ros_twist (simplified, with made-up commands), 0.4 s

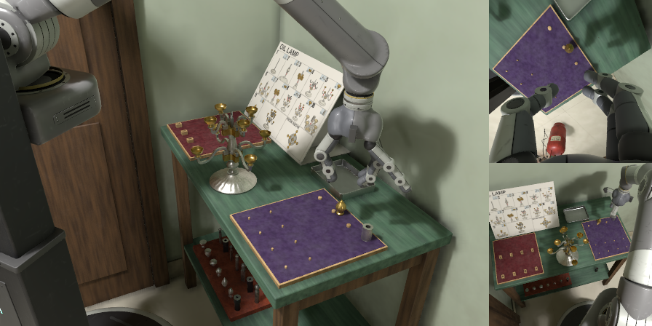R 345 -603 172, 1 0 -100, 17 -99 0, 44, tips 0 -35 176, 30 32 178, 0 33 178, -30 124 157. Base. Camera -516 -772 712, 77 38 -51, 44 -90 -1

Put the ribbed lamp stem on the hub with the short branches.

twist: {linear: {x: -0.021, y: -0.133, z: -0.124}, angular: {x: 0.00, y: 0.02, z: -0.05}}
gripper: {position: 0.045}
thumb: {thumb_x: 0.000, thumb_y: 0.000, thumb_z: 0.000}
index: {index_x: 0.000, index_y: 0.000, index_z: 0.000}
middle: {middle_x: 0.000, middle_y: 0.000, middle_z: 0.000}
ring: {ring_x: 0.000, ring_y: 0.000, ring_z: 0.000}
cmd_vel: {linear: {x: 0.000, y: 0.000}, angular: {z: 0.000}}
